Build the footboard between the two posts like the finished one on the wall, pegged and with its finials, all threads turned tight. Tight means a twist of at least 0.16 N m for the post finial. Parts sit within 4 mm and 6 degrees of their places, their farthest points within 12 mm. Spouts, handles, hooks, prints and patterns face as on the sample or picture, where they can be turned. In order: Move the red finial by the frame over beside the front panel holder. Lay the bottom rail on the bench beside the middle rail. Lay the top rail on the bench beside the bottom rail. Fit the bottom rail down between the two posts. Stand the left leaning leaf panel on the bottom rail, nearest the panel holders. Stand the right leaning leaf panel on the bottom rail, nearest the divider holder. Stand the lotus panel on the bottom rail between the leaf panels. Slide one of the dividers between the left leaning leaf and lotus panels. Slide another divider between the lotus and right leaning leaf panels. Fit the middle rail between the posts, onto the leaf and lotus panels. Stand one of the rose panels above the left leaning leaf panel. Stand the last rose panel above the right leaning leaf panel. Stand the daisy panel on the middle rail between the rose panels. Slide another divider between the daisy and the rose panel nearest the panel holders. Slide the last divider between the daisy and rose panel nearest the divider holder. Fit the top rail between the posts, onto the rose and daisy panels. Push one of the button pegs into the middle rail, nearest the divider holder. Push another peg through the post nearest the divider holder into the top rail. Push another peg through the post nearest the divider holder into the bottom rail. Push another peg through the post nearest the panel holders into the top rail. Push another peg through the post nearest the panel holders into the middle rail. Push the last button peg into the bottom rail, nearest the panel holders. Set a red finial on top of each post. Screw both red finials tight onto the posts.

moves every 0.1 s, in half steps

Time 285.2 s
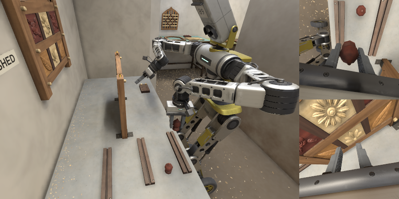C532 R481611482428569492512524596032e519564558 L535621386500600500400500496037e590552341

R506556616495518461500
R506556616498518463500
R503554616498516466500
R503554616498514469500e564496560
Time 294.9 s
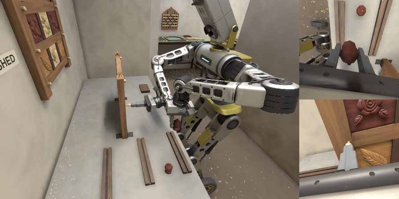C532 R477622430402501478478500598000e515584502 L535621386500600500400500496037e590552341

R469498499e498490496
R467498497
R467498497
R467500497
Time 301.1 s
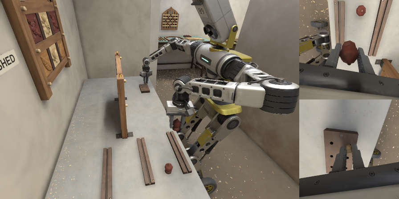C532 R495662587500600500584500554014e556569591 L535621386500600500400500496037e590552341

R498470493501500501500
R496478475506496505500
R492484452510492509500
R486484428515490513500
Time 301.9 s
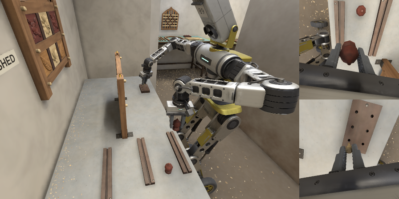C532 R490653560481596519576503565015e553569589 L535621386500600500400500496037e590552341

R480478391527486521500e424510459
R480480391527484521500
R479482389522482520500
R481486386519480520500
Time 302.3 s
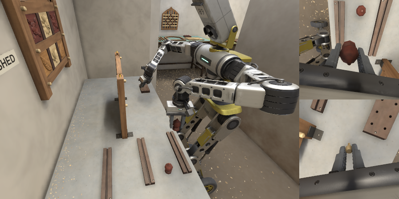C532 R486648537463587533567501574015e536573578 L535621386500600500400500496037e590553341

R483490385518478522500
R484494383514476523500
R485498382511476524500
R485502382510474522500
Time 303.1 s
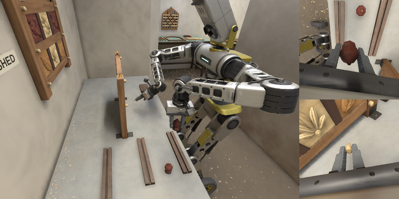C532 R480649485423560522532506595015e514585538 L535621386500600500400500496037e590552341

R494522379502462531500
R494522379503462535500
R495524380502464540500
R497524381503468541500
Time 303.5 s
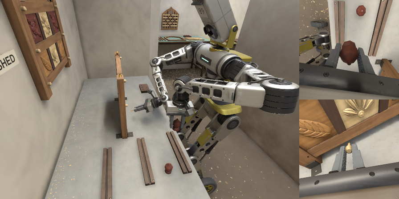C532 R478653459407538500503509600015e515593518 L535621386500600500400500496037e590552341

R498524383505470542500
R497520390505474542500e552558412
R498518404505478539500e563566433
R499514432504486528500e559558456
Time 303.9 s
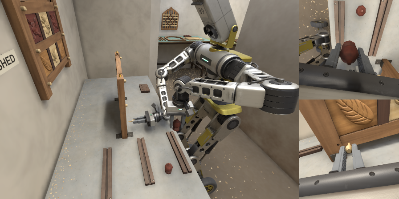C532 R478657435402508482482503598015e526606499 L535621386500600500400500496037e590552341

R499510459504492517500e544540472
R498506482503496508500e523520486
hold
hold
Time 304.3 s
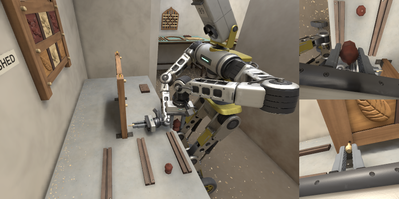C532 R478659429402500478478500598015e532611495 L535621386500600500400500496037e590552341

R497502503500500500500
hold
hold
R493500499
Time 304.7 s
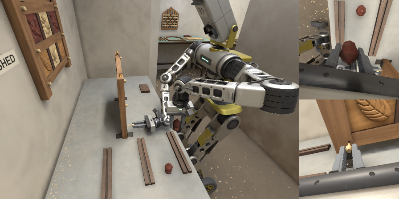C532 R478659430402500478478500598015e532611496 L535621386500600500400500496037e590552341

R486500498499502499500
R483500498
R483500498
R483498498
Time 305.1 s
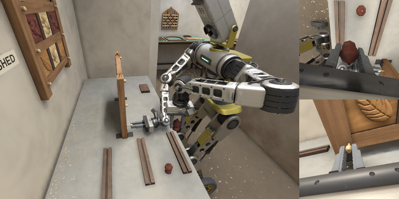C532 R475659429402500479479501598015e533611495 L535621386500600500400500496037e590552341

R482498500
hold
R486498501500500500510
R489500501
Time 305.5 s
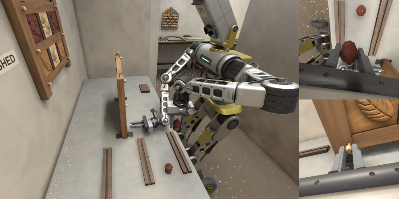C532 R474659429402500479479501598024e533611494 L535621386500600500400500496037e590552341

R499502499
R518502500
R526500504
R526500507
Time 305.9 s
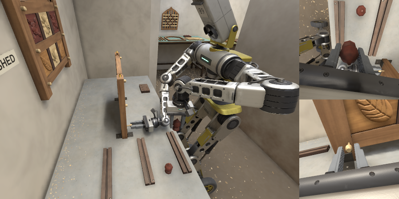C532 R476659429402500479479501598025e533611495 L535621386500600500400500496037e590552341

R526500504
hold
R504500501
hold
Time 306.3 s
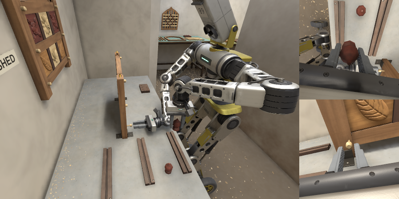C532 R479659430402500479479501598025e533612496 L535621386500600500400500496037e590552341

R500500500501500501476
hold
hold
hold
R496500499
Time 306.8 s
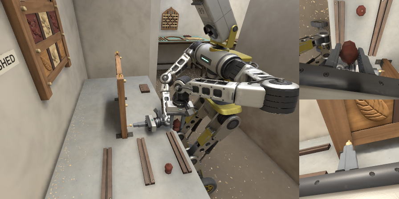C532 R479659430402500479479500598000e533612496 L535621386500600500400500496037e590552341

R487500499
R480498498
R480496498
R477496498
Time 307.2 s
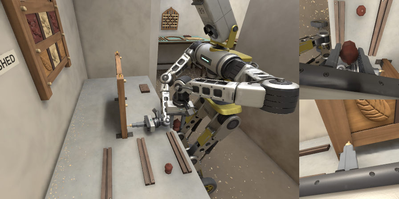C532 R477659430402500479479500598000e533611496 L535621386500600500400500496037e590552341

R472496499
R467496497
R467496497
R467496497
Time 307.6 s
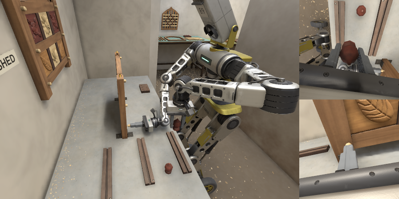C532 R475659429402500479479500598000e533611495 L535621386500600500400500496037e590552341

R469496496
R473496497
hold
R482496500500500500500
hold
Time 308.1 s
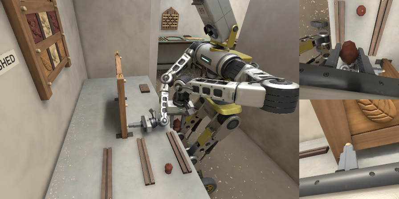C532 R472659429402501479479500598000e533611494 L535621386500600500400500496037e590552341

hold
R500498503
R520498505
R539500508
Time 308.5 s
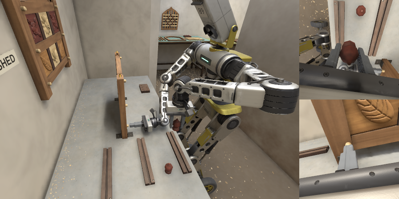C532 R475659429402500479479500598000e533611495 L534621386500600500400500496037e590552341

R547500510e494500513
R537494522
R526480537
R529468561
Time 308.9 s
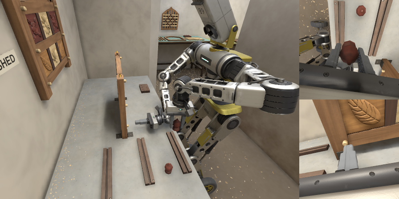C532 R483656436402501479479500598000e529610500 L535621386500600500400500496037e590552341

R538456580e463484583
R546450593e479500610
R547446597e499512623
R546450595e512512618
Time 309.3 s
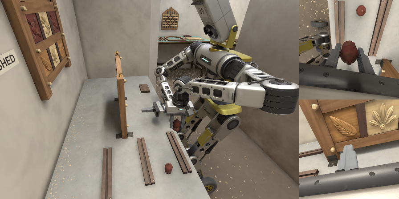C532 R492645455402501479479500598000e524609523 L535621386500600500400500496037e590552341

R543454584e521510605
R532466564e525510579
R522476541e518504551
R511488521
